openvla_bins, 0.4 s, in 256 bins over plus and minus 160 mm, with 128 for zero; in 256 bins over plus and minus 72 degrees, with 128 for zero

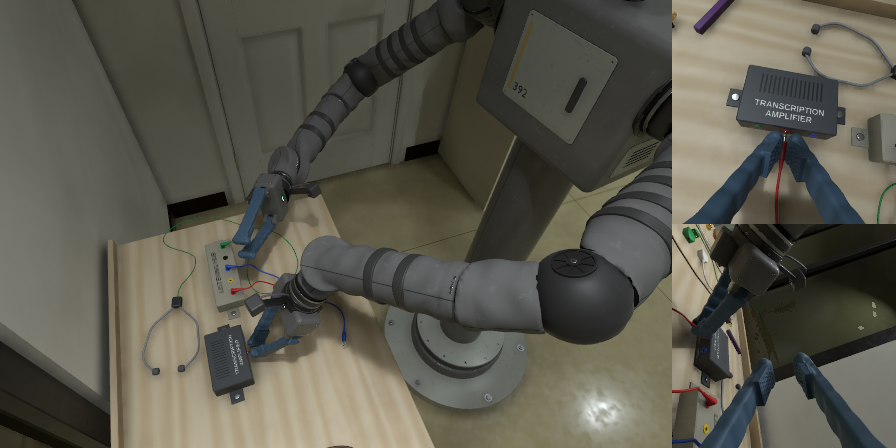R -169 40 795, -25 68 -69, -12 -73 -67, 22. L -143 226 786, -54 66 52, -33 -74 58, 4. Camera 784, 0 -63 -78

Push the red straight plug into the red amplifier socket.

128 128 128 128 128 128 45 125 129 128 128 128 128 1
